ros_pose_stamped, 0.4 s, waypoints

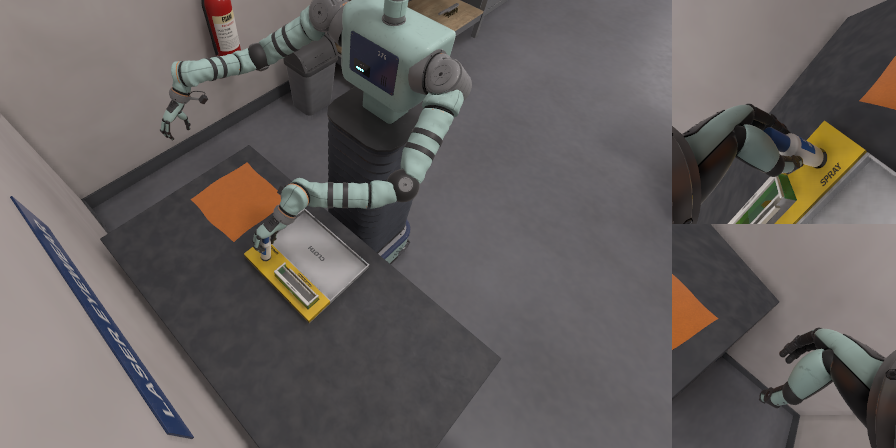R 570 -419 156, 0 0 -100, 100 -1 0, 52, tips 12 7 105, 17 72 106, 3 71 105. L 620 106 101, 16 -1 -99, -98 10 -16, 24, tips 13 -19 104, 18 -58 105, 3 -55 105. Base. Camera 872 637 1083, -39 -37 -84, -71 70 2
right_pose: {position: {x: 0.5703, y: -0.4195, z: 0.1556}, orientation: {x: -0.712, y: -0.702, z: 0.002, w: 0.000}}
right_gripper: {position: 0.0522}
right_thumb: {thumb_x: 0.0122, thumb_y: 0.0067, thumb_z: 0.1046}
right_index: {index_x: 0.0174, index_y: 0.0716, index_z: 0.1056}
right_middle: {middle_x: 0.0032, middle_y: 0.0713, middle_z: 0.1054}
left_pose: {position: {x: 0.6203, y: 0.1056, z: 0.1008}, orientation: {x: -0.669, y: 0.739, z: -0.058, w: 0.054}}
left_gripper: {position: 0.0242}
left_thumb: {thumb_x: 0.0127, thumb_y: -0.0194, thumb_z: 0.1043}
left_index: {index_x: 0.0177, index_y: -0.0577, index_z: 0.1051}
left_middle: {middle_x: 0.0032, middle_y: -0.0547, middle_z: 0.1050}
base: {forward: 0.0000, left: 0.0000, turn_left: 0.000}

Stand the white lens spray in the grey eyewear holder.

right_pose: {position: {x: 0.5705, y: -0.4193, z: 0.1564}, orientation: {x: -0.715, y: -0.699, z: -0.002, w: 0.001}}
right_gripper: {position: 0.0532}
right_thumb: {thumb_x: 0.0123, thumb_y: 0.0061, thumb_z: 0.1045}
right_middle: {middle_x: 0.0033, middle_y: 0.0714, middle_z: 0.1054}
left_pose: {position: {x: 0.6189, y: 0.1042, z: 0.0928}, orientation: {x: -0.666, y: 0.742, z: -0.064, w: 0.053}}
left_gripper: {position: 0.0093}
left_thumb: {thumb_x: 0.0147, thumb_y: -0.0382, thumb_z: 0.0994}
left_index: {index_x: 0.0170, index_y: -0.0449, index_z: 0.1015}
left_middle: {middle_x: 0.0036, middle_y: -0.0492, middle_z: 0.1032}
base: {forward: -0.0001, left: -0.0007, turn_left: 0.000}
